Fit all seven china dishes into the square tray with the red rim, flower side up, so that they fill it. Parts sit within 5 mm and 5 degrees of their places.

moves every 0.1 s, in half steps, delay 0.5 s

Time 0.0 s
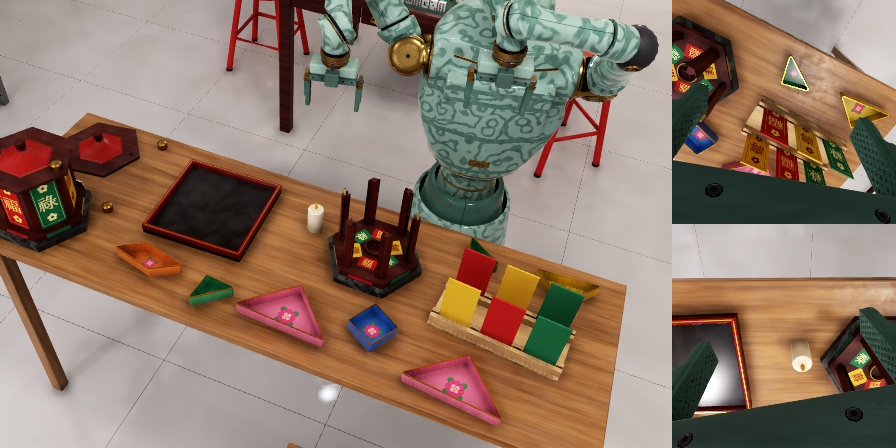C548 R512772592500600499599500485110e519699663 L599737552500600499599500485110e667703564

hold
L500500502
L498502502502500502500
R500498502 L496504502502500504500
L494506505505500508500e510500497
L493506507507498511500e514498499
L489508509511496515500e518502494
L485510511516496517500e519508490
L479510516518494520500e521508490
L476508520522490524500e527508489
L472506527527486528500e531510487
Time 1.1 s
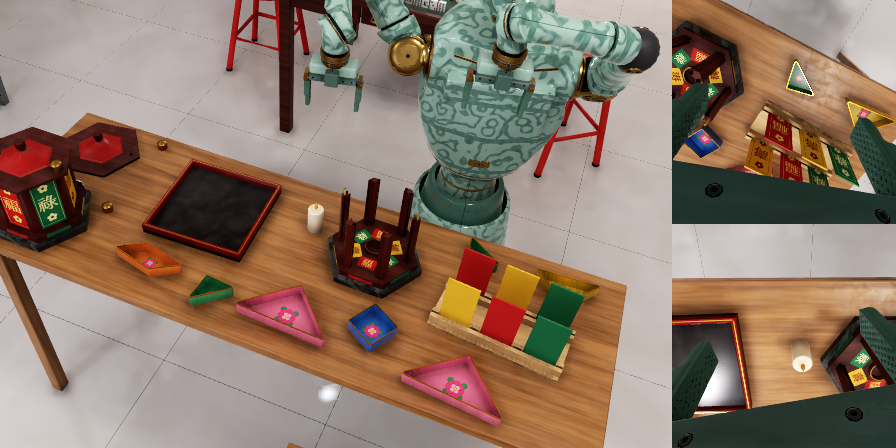C548 R511772592500600499599500485110e519699663 L598738553495600503599506486110e669703563

L469500529531482531500e537512487
L465492529537476535500e537514485
L462482528545470534500e539516486
L462472524551464535500e541518486
L461462514557458535500e543520486
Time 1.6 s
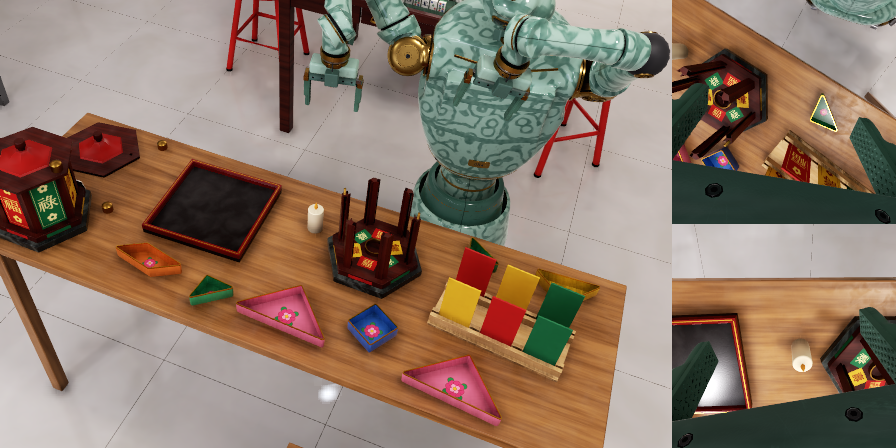C548 R511772592500600499599500485110e519699663 L592741557474595519596527496110e675705560

L464454501565452534500e545522486
L466448485573444531500e549524487
L473448464579440529500e547526488
L483452441583436525500e549528489
L496464418588430520500e547528492
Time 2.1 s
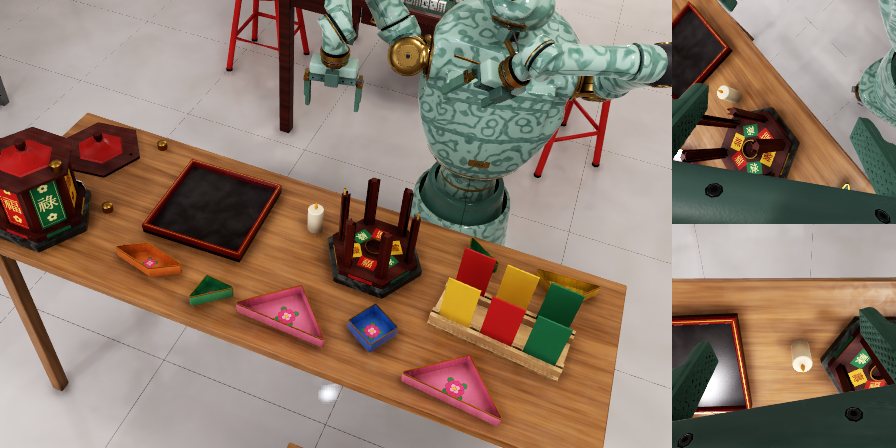C548 R511772592500600499599500485110e519699663 L582736563439568541579548539110e685709557

L511484399594428515500e550528495
L525508383597426511500e548530496
L541538378597424507500e550532497
L557568380597424503500e548532500
L574598393594424497500e546532502
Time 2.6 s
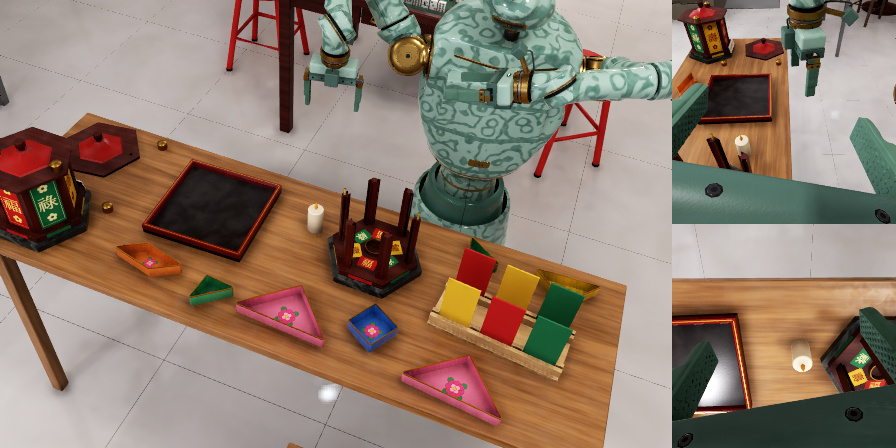C548 R511772592500600499599500485110e519699663 L576724551406521527530510595110e697715554

L590622409594424491500e547528506
L604640434591426486500e543526508
L613650463587430482500e541528508
L618654493582434478500e539524510
L620648521576438475500e533522511
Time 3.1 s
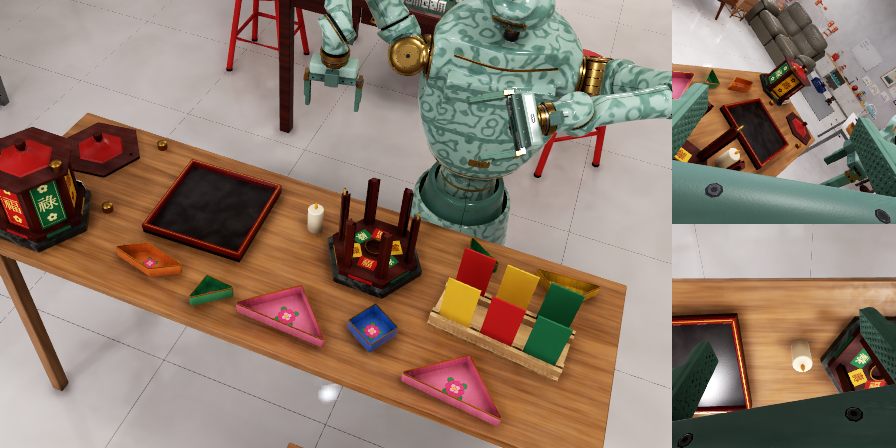C548 R511772592500600499599500485110e519699663 L588736521405515472470430565110e710723554

L619636545570444471500e529520511
L616622564565450468500e529520511
L611604574559456466500e527518512
L602586581553464467500e519514510
L592570582547470468500e517514508
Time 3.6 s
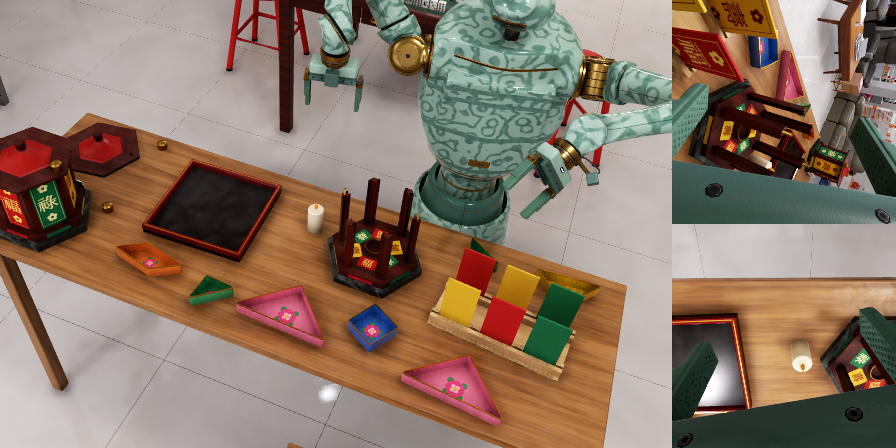C548 R511772592500600499599500485110e518699663 L618775513439561450445421472110e721731556

L582554579539474470500e519516508
L571540574534480473500e513514507
L558526565528484477500e511508507
L547518554522488482500e509504507
L536512543519492484500e508506503
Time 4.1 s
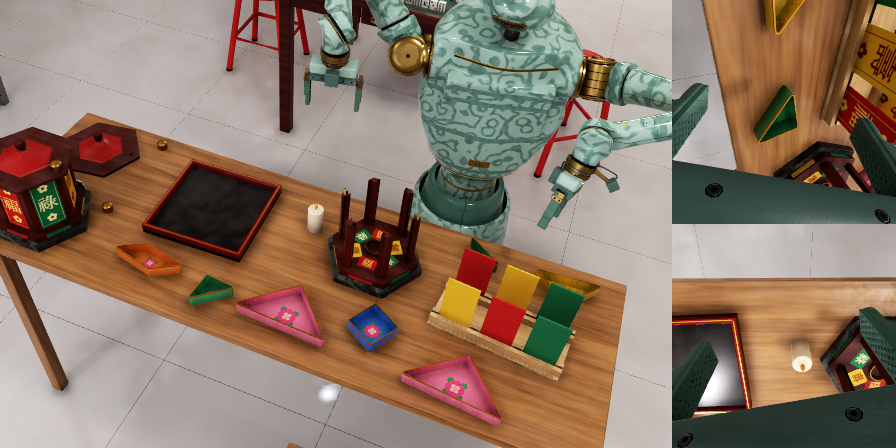C548 R511772592500600499599500485110e519699663 L644800530473592472450461423110e727735559

L525508528513496489500
L513504515507498493500
R500500500
L502498502
hold
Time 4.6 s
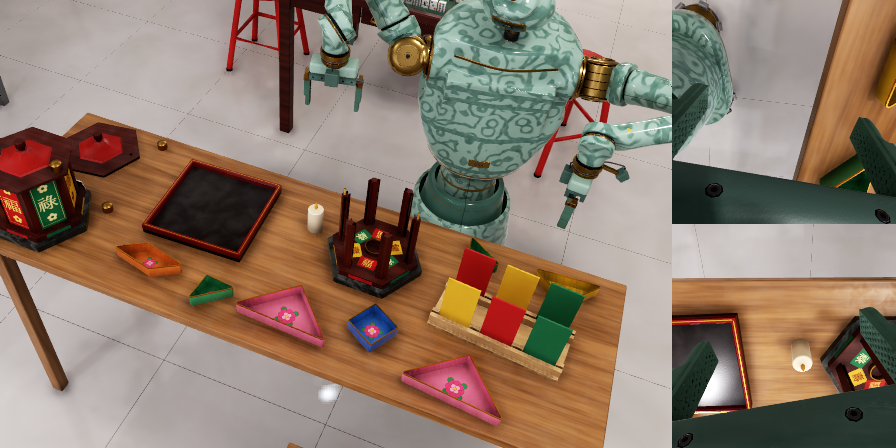C548 R511772592500600499599500485110e519699663 L660809547495600495459494409110e732739562

hold
hold
B502497502
B507490507
B512482512
B516475516
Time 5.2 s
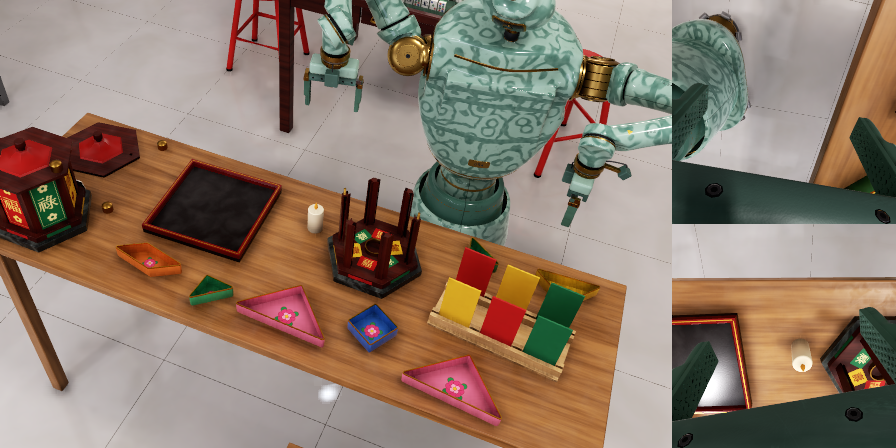C548 R511772592500600499599500485110e519699663 L663810550500600500460500408110e732739562

B521469520
B525464525
B527460527
B528459528
B529458528
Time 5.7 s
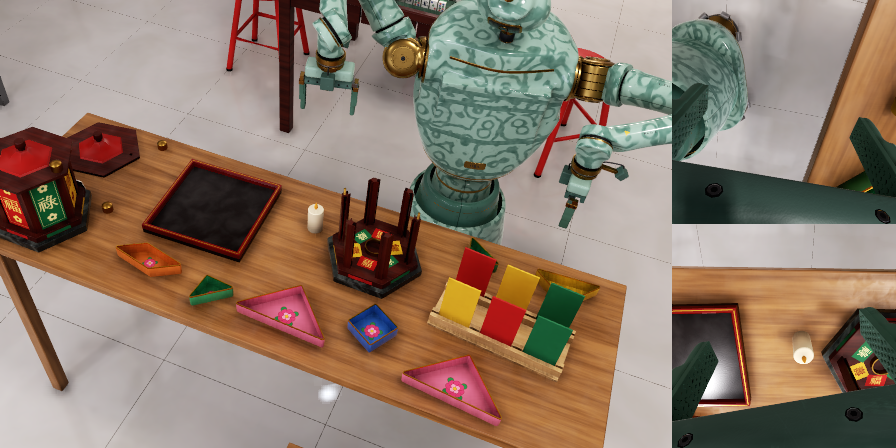C548 R507772587500600499599500488110e514699659 L660810549499600500462500407110e730739562

B528458528
L500500500 B527460527
B524464524
B521470520
B516476516
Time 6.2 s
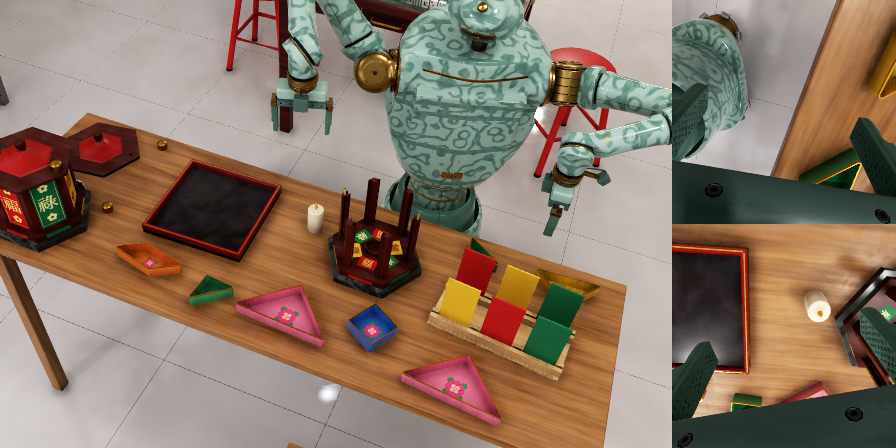C548 R492772565500600499600500497110e493699639 L647810541500600500471500404110e717739562

B512483512
B506490507
hold
hold
hold
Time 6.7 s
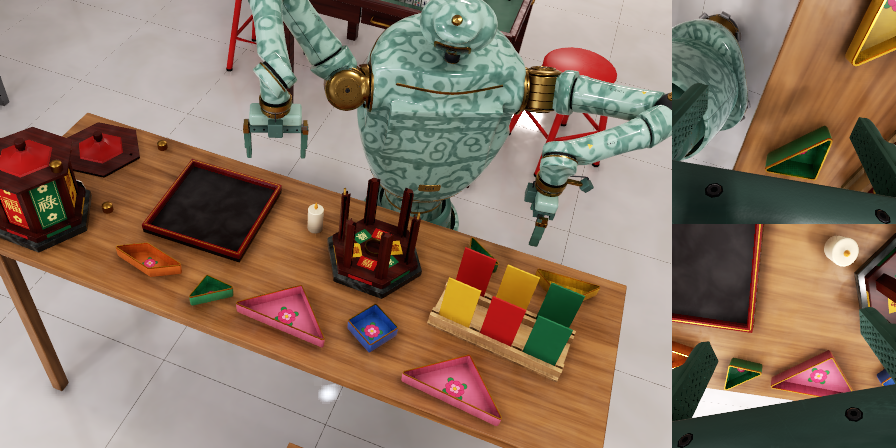C548 R480772543500600499600500506110e474699615 L636810533500600500480500402110e703739560

hold
hold
hold
hold
R489512489500504500460e481512486 L515500487500492500460
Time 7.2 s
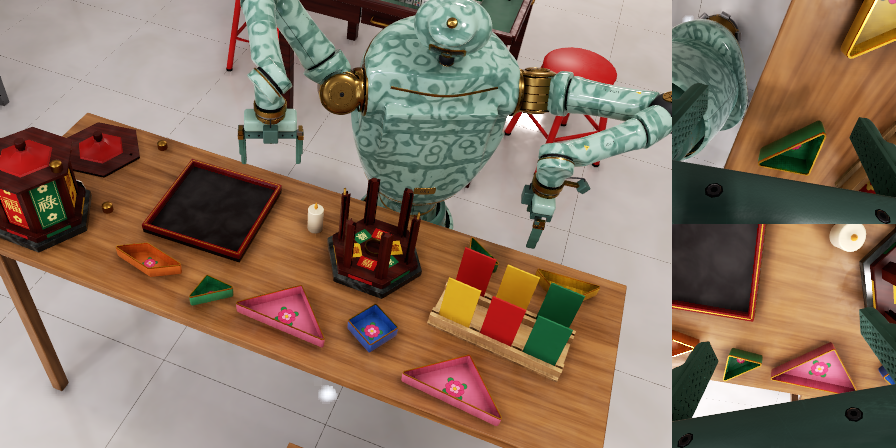C548 R478772539500600499600500508110e469699610 L635810532500600500482500402110e700739559

R478526474500510500460e459526470 L531502467500480500460
R464544457500516500460e439544451 L549502447500468500460
R453554444500522500460e432558440 L564502434500460498460
R450560438500524500500e444554435 L571502425500456498500
R448560437500524502500e462542433 L573504425500456498500
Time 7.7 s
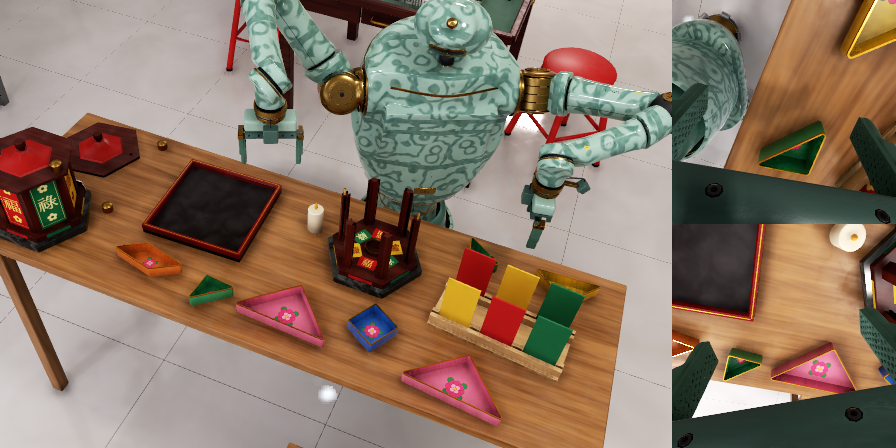C548 R477773538500600499600500507089e468700609 L636810531500600500484500401095e700740560

R448560437500524502500e474534432 L575504425500456500500
R448562437498524502500 L572504427498456500500
R448562437498524502500 L557502441498464498500
R448562437498524500500 L540500458500474498500
R448560437498524500500 L522500478500486498500
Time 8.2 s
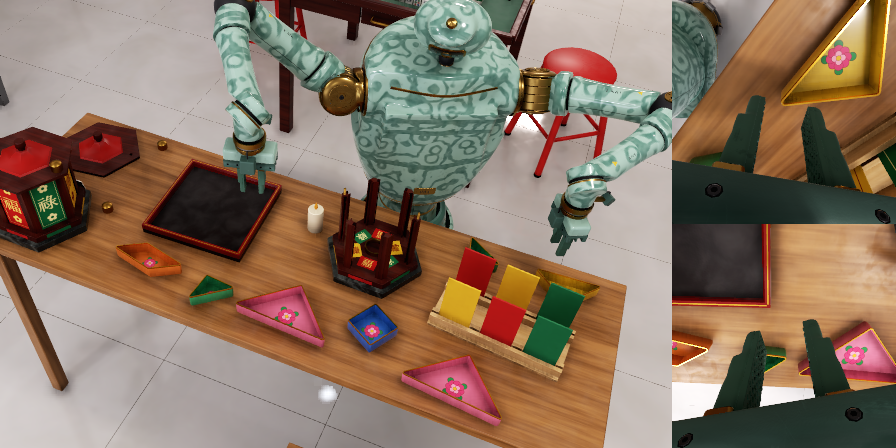C548 R467785526501600500599499490030e455710597 L650811516500600500515500401030e703742563

R450558440498524502500
R459548450498520502500
R470534463498512500500
R484516479498506500500
hold
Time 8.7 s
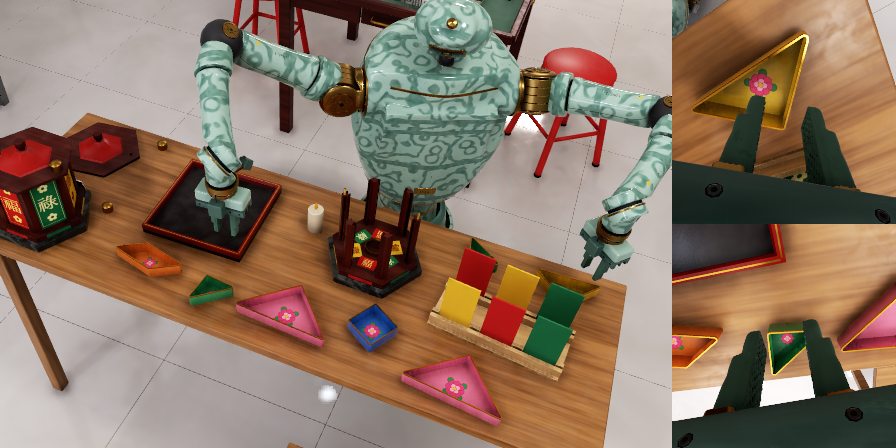C548 R451804507500600501594500466030e449723575 L666812501500600501546501411030e702743561

hold
hold
hold
hold
hold
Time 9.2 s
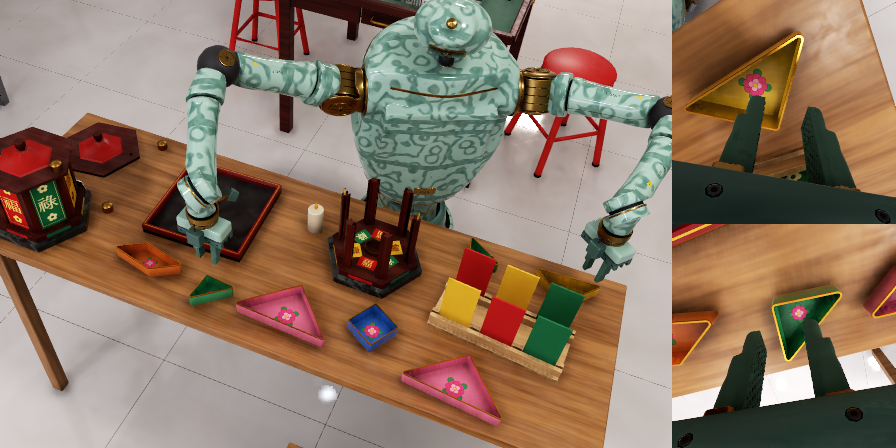C548 R445812500500600501590500456030e448729566 L666812500500600500546500411030e702743561

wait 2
R491520495500502500500 L491520495
R481544488 L485544487
R474572482500502500500 L480570484
R476584484 L483582486
R487574493498502500500 L489572493
R496550498 L496550498
R500524500 L500524502
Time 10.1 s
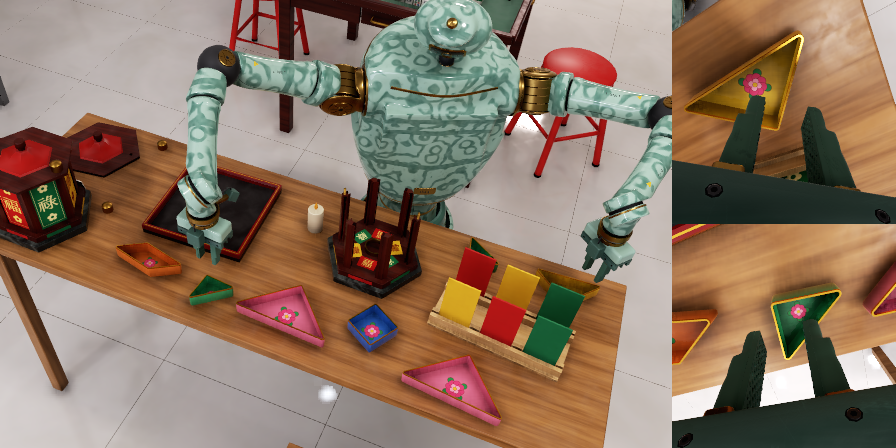C548 R444813499500600500590500456030e448729565 L665813500500600500546500411030e701744560

hold
hold
hold
hold
R500498502500500500470 L500498500500500500470
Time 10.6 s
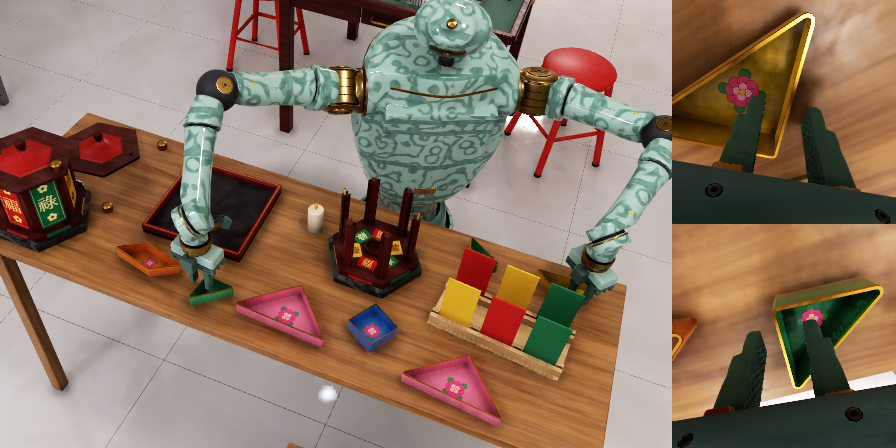C548 R439832496500600500589500454030e448739558 L662832497500600501546500411030e698752553

hold
hold
hold
hold
hold
R500486500 L500488502
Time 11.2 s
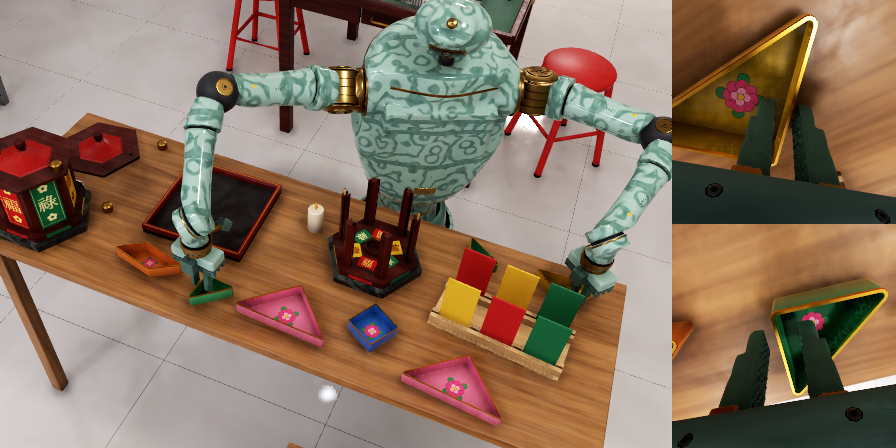C548 R440832496500600500589500454003e448739558 L662832497500600500546500411003e698752553

R500470502500498500500 L500472502e500480504
R501448512500488500500 L500446502
R501434528500474500500 L498422500
R502436546500454500500 L492404501500504500500
R505450558502440498500 L482398504500508500500
R506468564502434498500e481502572 L464400505500516500500
R506482566502432500500e490488565 L446406505500524500500
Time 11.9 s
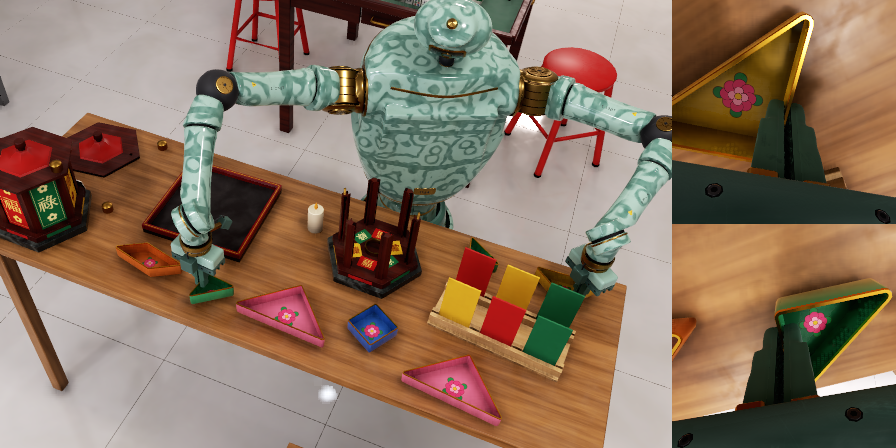C548 R440829496500600500589500455003e448738559 L662830497500600500546500411003e699750554

R506490568502432500500 L430418506502532500500
R506496568502432500500 L418430508502536500500
R506498568502430498500 L412436508500538500500
R508498568500432498500 L410438508500538502500
R508498568500432498500 L409440510500540502500
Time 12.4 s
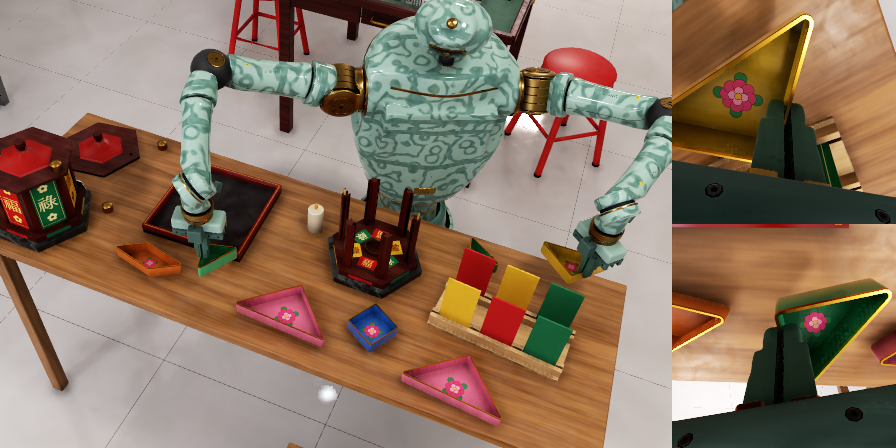C548 R441815509500600499600500502003e442736580 L656804498500600500538500407003e697737556

R506498566502432500500 L409446510500540502500e443464471
R506498566502432500500 L404452509500542500500e437466470
R508500566500434498500 L400456509500544500500e433470470
R508498566500434498500 L399462511500544502500
R508498564500432500500 L397466512500544502500
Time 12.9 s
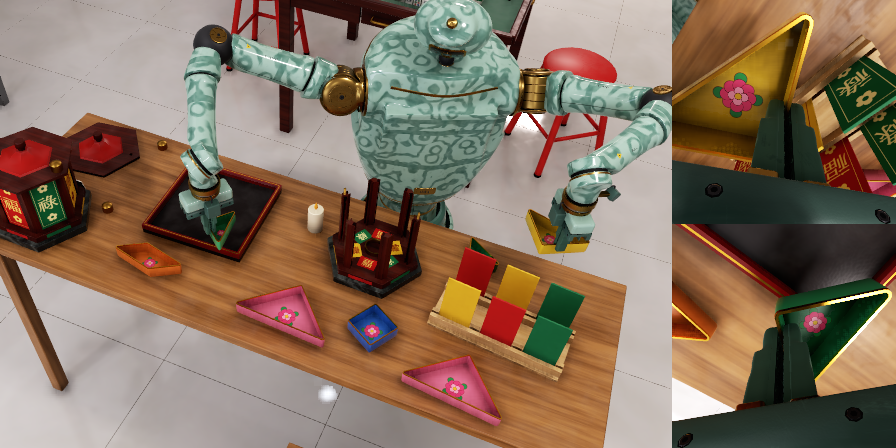C548 R443814526500600499580500560003e444729595 L634786499500600500505500400003e685727548

R508498562500432500500 L398470509500544502500
R508500564502432500500 L398472509500546502500
R508498564502432498500 L397478512500546502500
R508498562500434498500 L395488512500546502500
R507498552500446498500e521512556 L393500512500546502500
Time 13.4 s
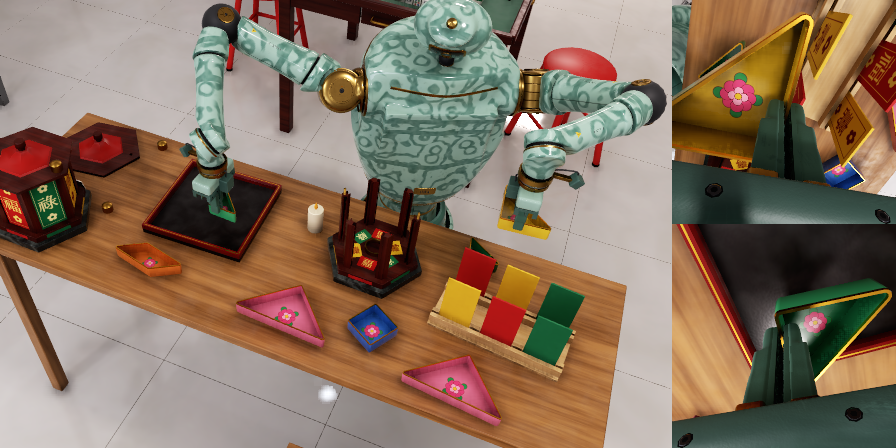C548 R445814543500600500529500596003e447726610 L608774502500600500466500406003e666720540

R505500538500460500500 L399510511500544502500
R502500520500478500500 L418514508500536500500
R501498508 L442514505498526500500
L470508503498514502500
hold
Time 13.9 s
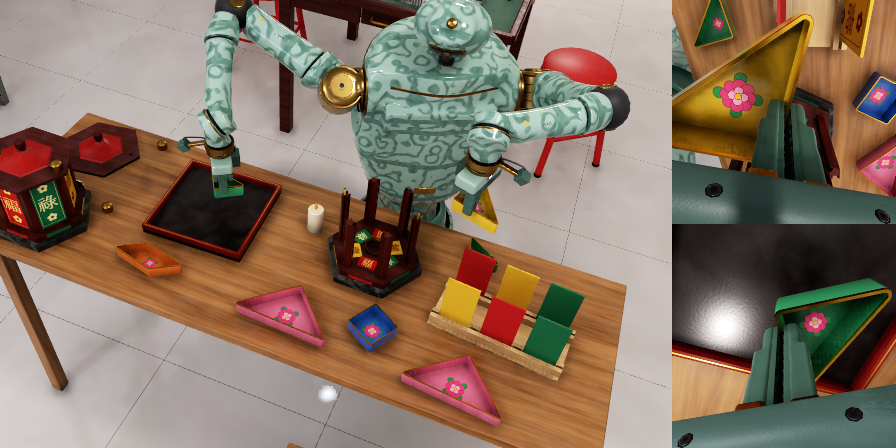C548 R446814558500600500474500596003e452726623 L583769504500600501433500426003e648720534

R502498500
hold
hold
hold
R488506503
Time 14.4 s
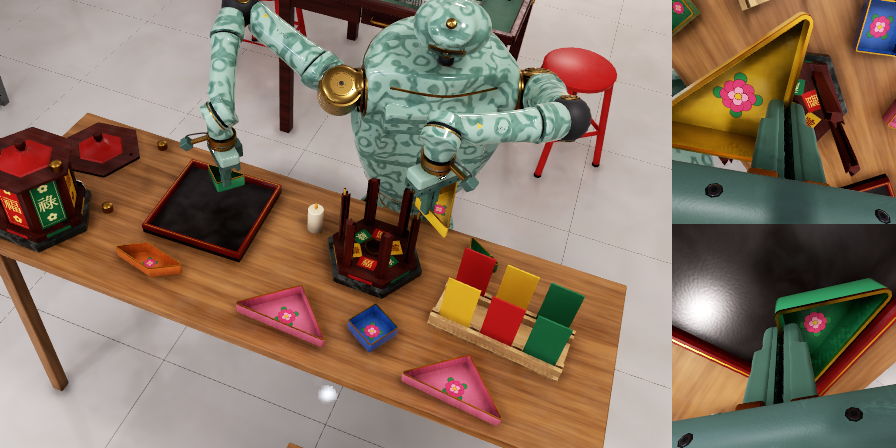C548 R447814563500600500456500590003e454728629 L564772506499600500414500449003e631725530

R480514504
R484526503
R492532503
R496530502
R500526500
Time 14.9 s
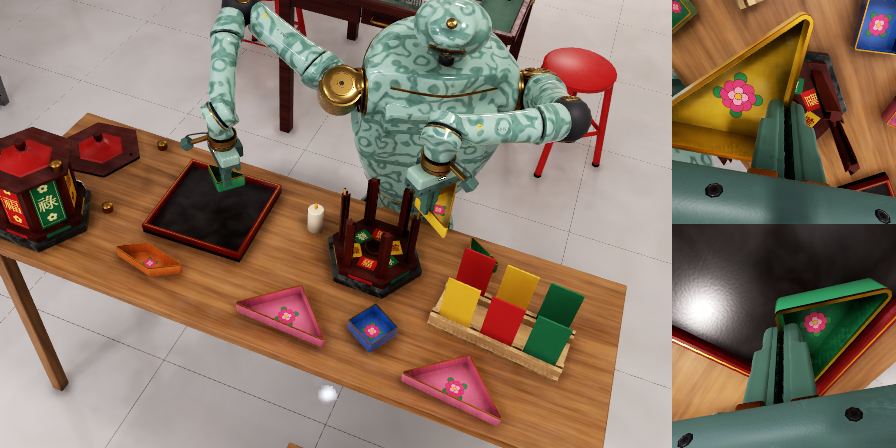C548 R447814563500600500456500590003e454728629 L564772506499600500414499448003e632725530

R500524500
R502524502
R500522502
R500518500 L500498502
R500510500
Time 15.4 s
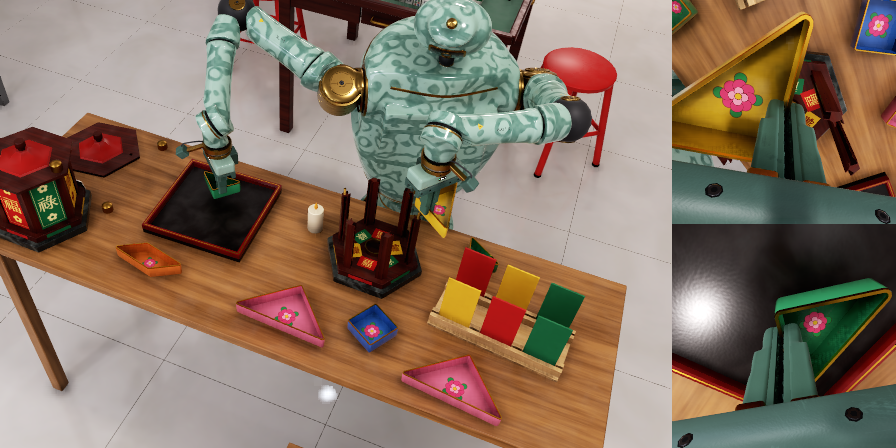C548 R443823564500600500456500590003e451732627 L564772506499600500414499448003e632725530

hold
hold
R500498502500500500515
hold
hold
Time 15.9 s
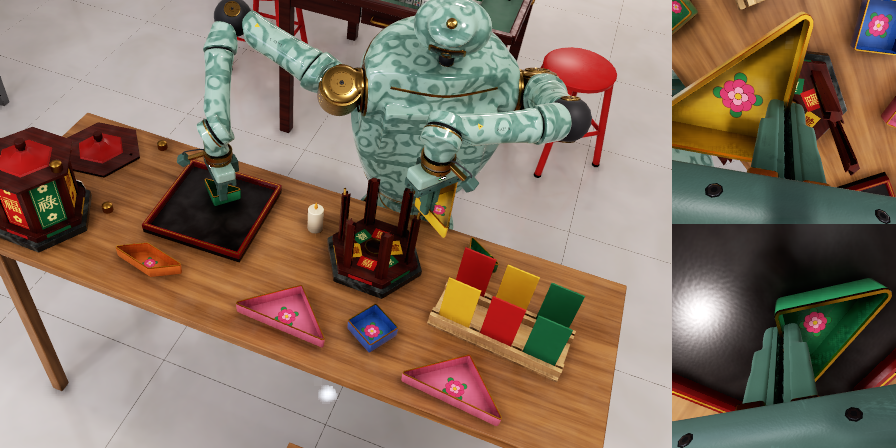C548 R443828564500600500456500590003e450734625 L564772506499600500414499448003e632725530

R500496500
R500486500e503500508
R502474498
R508462483500506500500
R514456461502512500500
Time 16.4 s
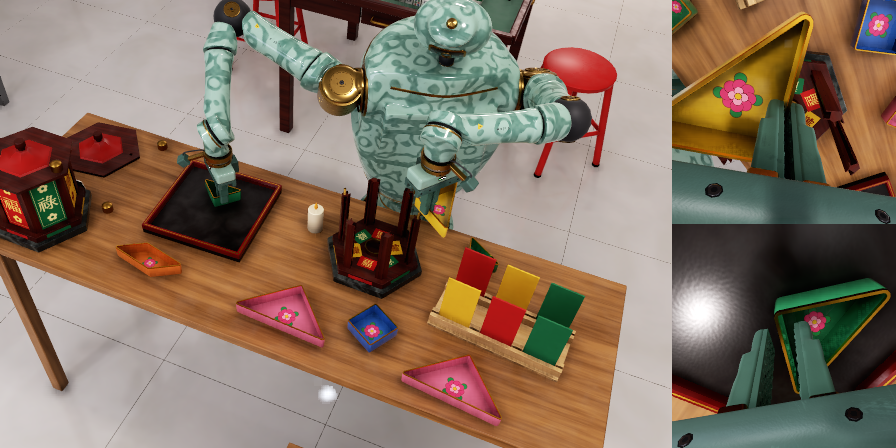C548 R443828564500600500456500590018e450734625 L564772506499600500414499448003e631725530

R524466430502520502500
R534484409500528502512e465512421
R541494398500532500500e461528409
R545494397500534500500e465536407
R549494401500534500500e471546404
